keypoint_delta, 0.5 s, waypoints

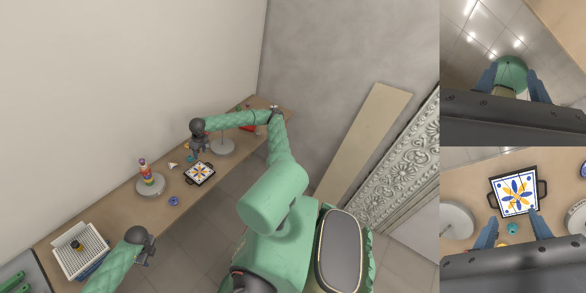R -118 949 876, 0 100 0, -67 -1 -74, 55. L -316 1043 346, 0 100 0, 24 0 97, 52. Base. Camera 1139, 0 71 70, 100 1 0

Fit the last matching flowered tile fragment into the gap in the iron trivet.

R499502500 L500500500 B500500500
